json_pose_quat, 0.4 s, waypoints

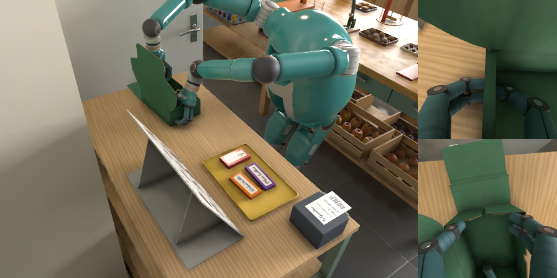R 585 -263 87, -2 -1 -100, -100 -3 2, 77, tips 0 -48 145, 12 46 146, -12 46 147. L 598 -40 9, 48 8 -87, 15 -99 -1, 4, tips 0 11 128, 12 -10 130, -12 -10 130. Base. Camera 1040 992 888, -38 -66 -65, -87 48 2
{"right": {"position": [0.585, -0.263, 0.087], "rotation": [0.012, 0.718, -0.696, -0.004], "gripper": 0.077, "thumb": [0.000, -0.048, 0.145], "index": [0.012, 0.046, 0.146], "middle": [-0.012, 0.046, 0.147]}, "left": {"position": [0.598, -0.040, 0.009], "rotation": [0.025, -0.965, -0.071, -0.251], "gripper": 0.004, "thumb": [0.000, 0.011, 0.128], "index": [0.012, -0.010, 0.130], "middle": [-0.012, -0.010, 0.130]}, "base": [0.000, 0.000, 0.000]}

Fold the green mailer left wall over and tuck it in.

{"right": {"position": [0.585, -0.264, 0.081], "rotation": [0.018, 0.718, -0.696, -0.010], "gripper": 0.081, "thumb": [0.000, -0.051, 0.146], "index": [0.012, 0.047, 0.147]}, "left": {"position": [0.600, -0.042, 0.011], "rotation": [0.031, -0.934, -0.066, -0.351], "gripper": 0.000, "thumb": [0.000, 0.003, 0.122], "index": [0.012, -0.002, 0.126], "middle": [-0.012, -0.002, 0.126]}}
